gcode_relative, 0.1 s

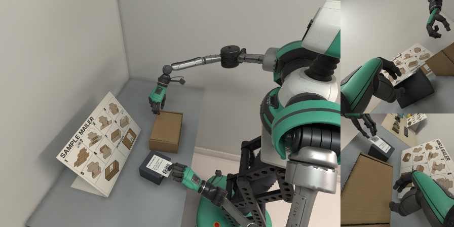R 578 -65 157, 1 1 -100, 14 99 1, 32, tips 15 23 125, 24 70 125, 6 70 125, -10 40 66, -21 39 59. L 393 218 78, 88 -10 -47, -47 6 -88, 29, tips 15 -25 124, 24 -69 125, 6 -68 126, -10 -40 66, -22 -39 60. Base. Camera 263 647 878, 24 -68 -69, -94 -35 2

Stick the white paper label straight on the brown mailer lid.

T1 G91 G1 X0.0 Y0.0 Z0.0 A0.0 B0.0 C0.0 S31.2
T2 G91 G1 X4.1 Y-0.9 Z-0.1 A0.0 B0.0 C0.0 S29.1
